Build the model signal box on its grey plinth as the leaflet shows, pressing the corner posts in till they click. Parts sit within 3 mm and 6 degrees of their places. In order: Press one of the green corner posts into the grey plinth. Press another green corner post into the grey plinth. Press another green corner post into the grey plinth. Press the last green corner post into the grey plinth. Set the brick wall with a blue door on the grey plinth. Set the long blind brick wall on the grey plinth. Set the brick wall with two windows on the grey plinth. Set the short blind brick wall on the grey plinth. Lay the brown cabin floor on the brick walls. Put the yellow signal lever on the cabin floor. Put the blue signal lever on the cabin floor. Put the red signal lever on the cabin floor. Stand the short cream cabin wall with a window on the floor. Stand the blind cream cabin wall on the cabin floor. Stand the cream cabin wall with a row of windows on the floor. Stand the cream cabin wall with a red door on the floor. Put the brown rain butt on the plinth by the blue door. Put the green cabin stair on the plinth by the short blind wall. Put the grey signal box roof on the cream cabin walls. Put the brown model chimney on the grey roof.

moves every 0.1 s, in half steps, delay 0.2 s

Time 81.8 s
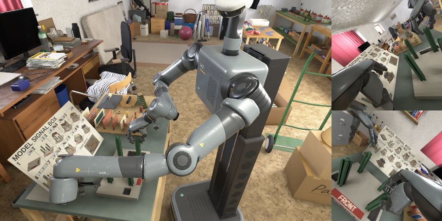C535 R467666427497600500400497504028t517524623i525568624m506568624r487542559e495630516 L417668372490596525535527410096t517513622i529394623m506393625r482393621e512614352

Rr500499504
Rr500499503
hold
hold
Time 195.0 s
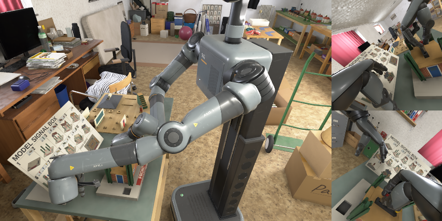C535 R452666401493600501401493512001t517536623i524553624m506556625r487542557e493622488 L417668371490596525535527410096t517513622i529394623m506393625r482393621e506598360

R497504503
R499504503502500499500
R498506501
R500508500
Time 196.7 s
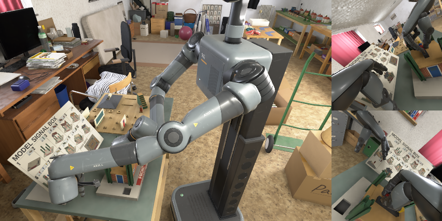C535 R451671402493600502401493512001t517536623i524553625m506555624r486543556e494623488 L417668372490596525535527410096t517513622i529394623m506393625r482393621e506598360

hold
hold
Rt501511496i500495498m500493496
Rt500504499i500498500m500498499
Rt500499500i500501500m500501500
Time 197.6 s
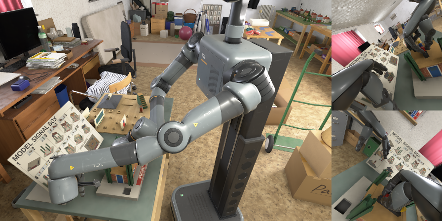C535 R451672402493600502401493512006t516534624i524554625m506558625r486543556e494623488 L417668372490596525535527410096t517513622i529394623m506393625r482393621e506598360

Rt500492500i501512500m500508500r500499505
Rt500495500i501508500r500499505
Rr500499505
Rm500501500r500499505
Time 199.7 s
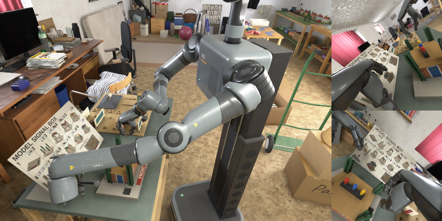C535 R455660439495600501401495512020t517529624i525565625m506565625r487540566e502618527 L417668372490596525535527410096t517513622i529394623m506393625r482393621e506599359

R512530600e551456586
R513532598e550448577
R512534596501500497500
R509536595
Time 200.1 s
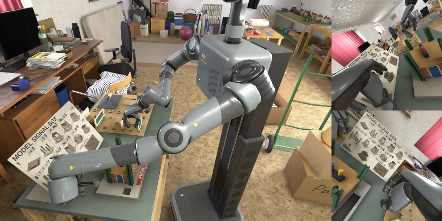C535 R458666461497600500401497512020t517529624i525565625m506565625r487540566e513608546 L417668372490596525535527410096t517513622i529394623m506393625r482393621e506599359

R509536595499500498500
R511538594
R511538588e531440533
R508534567
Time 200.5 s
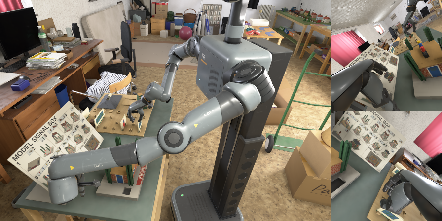C535 R460674481499600500401499512020t517529624i525565625m506565625r487540566e523595558 L417668372490596525535527410096t517513622i529394623m506393625r482393621e506599359

R504526545
R502514523
hold
R500500500
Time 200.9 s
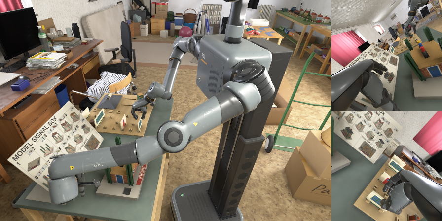C535 R462680495499600500401499512020t517529624i525565625m506565625r487540566e526589561 L417668372490596525535527410096t517513622i529394623m506393625r482393621e506598360

hold
R500502500499500498500
R498514501
R496526501
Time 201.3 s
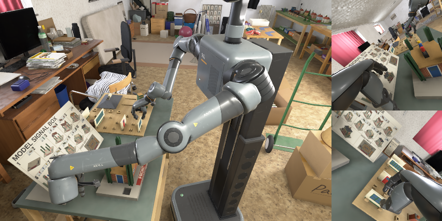C535 R462681495500600500401500512020t517529624i525565625m506565625r487540566e526589561 L417668372490596525535527410096t517513622i529394623m506393625r482393621e506598360

R497528499
R499524498
R500514500
hold
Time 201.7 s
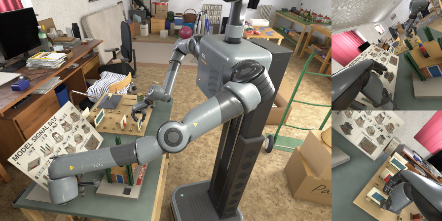C535 R461686495500600500401500512020t517529624i525565625m506565625r487540566e527593559 L417668372490596525535527410096t517513622i529394623m506393625r482393621e506598360

hold
R502500499t500502500i500496500m500497500
Rt500504500i499494500m500495500
Rt500504500i499493499m500495500
R500500500t500504500i499493499m500495500
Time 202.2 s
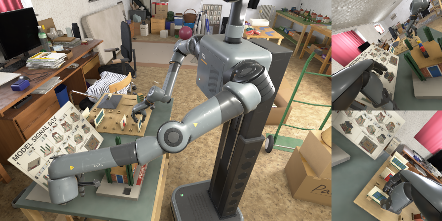C535 R462687495500600500401500512017t517530624i525563625m506564625r487540566e527594559 L417668372490596525535527410096t517513622i529394623m506393625r482393621e506598360

Rt500504500i499494500m500495500
Rt500504500m500495500
Rt500504500i500496500m500495500
Rt499500500i500499500m500495500
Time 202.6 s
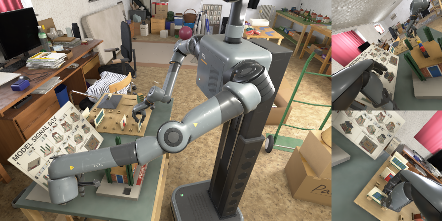C535 R462687495500600500401500512005t517535624i524555625m506557625r487540566e527594559 L417668372490596525535527410096t517513622i529394623m506393625r482393621e506598360

Rt500504499i500496499m500499499
Rt501508497i500495498m500499498r500500497
R500500500t501509497
R500492500t501509497i500494498m500497499r500500497
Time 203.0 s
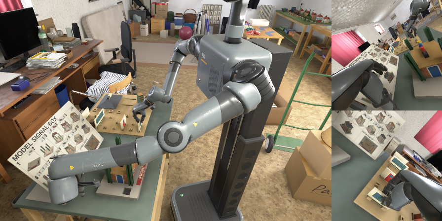C535 R462687495500600500401500512002t517535624i524553625m506554625r487540566e527594559 L417668372490596525535527410096t517513622i529394623m506393625r482393621e506598360

R500484500r500500497
R500480500t501508498r500500497
R500482500r500500497
R500490500
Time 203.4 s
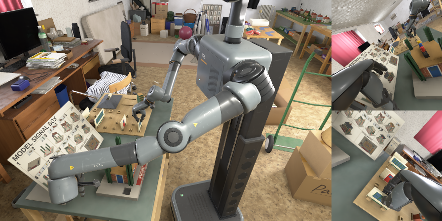C535 R461685495500600500401500512001t517536623i524553625m506554624r487540562e527592560 L417668372490596525535527410096t517513622i529394623m506393625r482393621e506598360

Rr500501497
hold
hold
R499478492500496500500r500501499
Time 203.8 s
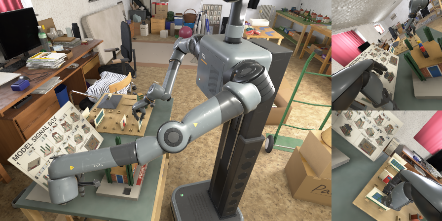C535 R461683495500600500401500512001t517536624i524553625m506554625r487541559e527591560 L417668372490596525535527410096t517513622i529394623m506393625r482393621e506598360

R497454482500490500500
R496436461500480500500
R494424443500472500500r500501499e472462500
R491422431500466500500
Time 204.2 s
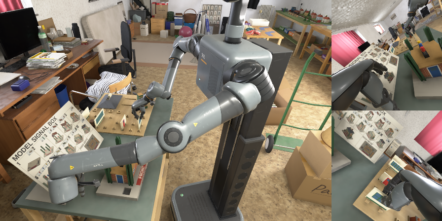C535 R461677492500600500400500507001t517536624i524553625m506554625r487542557e525586561 L417668372490596525535527410096t517513622i529394623m506393625r482393621e506598360

R491428424500462500500
R492436422500462500500
R492442420500462500500
R491450418501462502500
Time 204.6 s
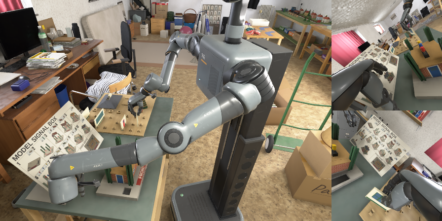C535 R459660477500600500402500480001t517536624i524553625m506554625r486543556e518582559 L417668372490596525535527410096t517513622i529394623m506393625r482393621e506599359

R491456418501462502500
R490462416498462501500
R490466416498462501500
R490470416500464500500e442514458
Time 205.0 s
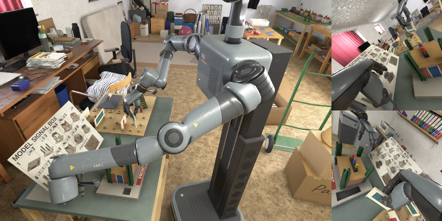C535 R457650458499600500412499453001t517536624i524553625m506554625r486543556e508586554 L417668372490596525535527410096t517513622i529394623m506393625r482393621e506599359

R490474414498464501500e442512453
R491478412498462501500
R490482410498462501500
R489486408498462501500
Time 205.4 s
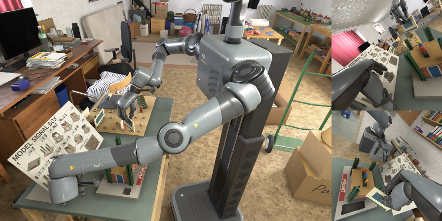C535 R455644440499600499429499430001t517536624i524553625m506554625r486543556e495590543 L417668372490596525535527410096t517513622i529394623m506393625r482393621e506598360

R491488405498462501500
R489494402498462501500
R488498398498464501500
R490504397498464501500
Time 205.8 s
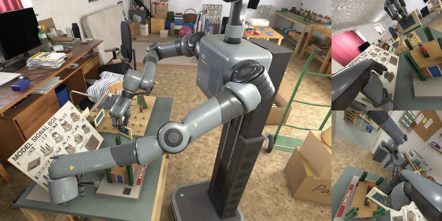C535 R453641419499600499453498412001t517536624i524553625m506554625r486543556e483592527 L417668372490596525535527410096t517513622i529394623m506393625r482393621e506598360

R488510400498466501500
R492516422498474501500
R494518449498484501500e488500451
R498512477498492501500e495502476
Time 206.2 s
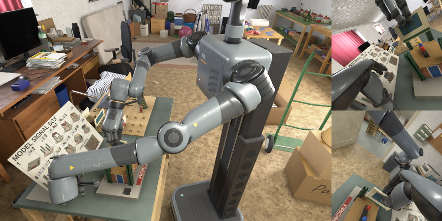C535 R450643397499600498478498403001t517536624i524553625m506554625r486543556e475592507 L417668371490596525535527410096t517513622i529394623m506393625r482393621e506598360

R499504496e499500496
hold
hold
R500502500497500499500
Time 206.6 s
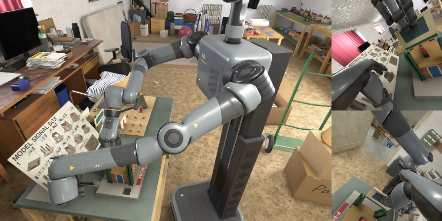C535 R450645392499600498483497401001t517536624i524553625m506554625r486543556e474592504 L417668372490596525535527410096t517513622i529394623m506393625r482393621e507599359

R500506500496500500500
R501508502
R501510502497500499500
R501512502
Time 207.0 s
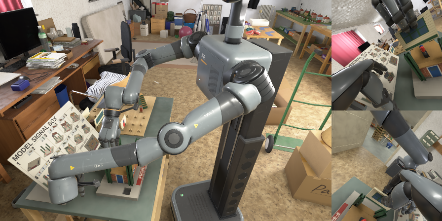C535 R450646392499600496483496402001t517536624i524553625m506554625r486543556e475593505 L417668371490596525535527410096t517513622i529394623m506393625r482393621e507599359

R500514500
R500514500
R502514499
hold
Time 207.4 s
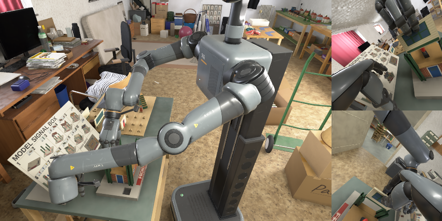C535 R450649392500600495483495402001t517536624i524553625m506554625r486543556e475595505 L417668372490596525535527410096t517513622i529394623m506393625r482393621e507599359

R500502500
hold
hold
R500522500
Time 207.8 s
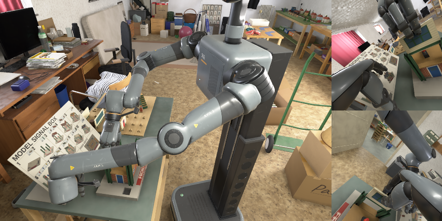C535 R450651392500600495483495402001t517536624i524553625m506554625r486543556e476595504 L417668372490596525535527410096t517513622i529394623m506393625r482393621e507599359

R500544500
R500556500
R500556500t502509498
R503544501
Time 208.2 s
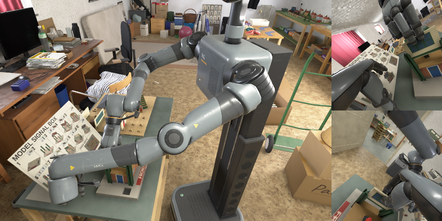C535 R450659392500600495483495402001t517536624i524553625m506554625r486543556e477599503 L417668372490596525535527410096t517513622i529394623m506393625r482393621e507599359

R501528502
R500514500
hold
hold
